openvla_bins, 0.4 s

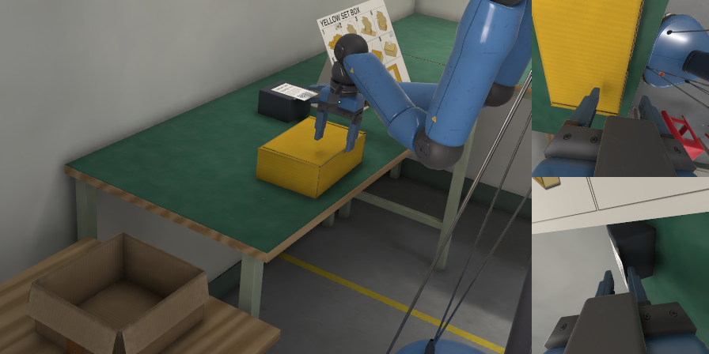R 138 -237 2196, -93 -5 37, 9 93 34, 27. L 162 -88 1820, -12 87 48, 84 35 -41, 72. Base. Camera 870, 8 -89 -46

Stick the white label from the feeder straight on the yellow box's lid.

124 128 130 128 128 128 57 128 128 128 128 128 128 196 128 128 128
